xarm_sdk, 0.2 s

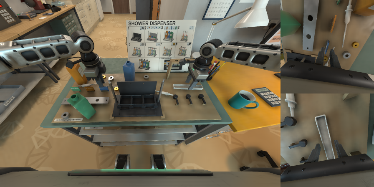R 490 -282 40, 1 0 -100, 100 -4 1, 46. L 465 207 74, 0 0 -100, 100 3 0, 18. Base. Head 0 52. Camera 115 0 434, 62 0 -79, 0 -100 0
right.set_servo_cartesian([489.9, -282.4, 39.9, 179.6, -0.2, 87.9])
right.set_gripper_position(357)
left.set_servo_cartesian([465.0, 207.0, 73.6, 179.9, -0.1, 91.8])
left.set_gripper_position(140)
base.move(0.0, 0.0, 0.0)
head.move(0.1, 52.0)

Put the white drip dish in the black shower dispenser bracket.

right.set_servo_cartesian([490.0, -281.4, 28.9, 179.8, -0.2, 88.0])
head.move(0.2, 52.0)
